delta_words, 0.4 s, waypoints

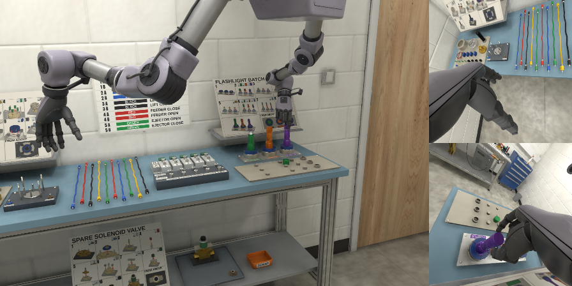R 336 394 1629, -2 100 1, -14 0 -99, 22, tips 15 21 124, 23 72 125, 5 43 74, -11 40 66, -27 38 59. L -431 261 963, 32 93 -19, 78 -37 -51, 96, tips 15 12 123, 26 -105 124, 5 -106 125, -16 -106 122, -40 -102 103. Base. Camera 1402, -1 28 96, 100 3 0

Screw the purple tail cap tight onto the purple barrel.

R up 1 near 2 ccw 18 tipright 1t500500500i500499500m500500500r500500500l500500499 L right 0 tipaway 0 B500500500
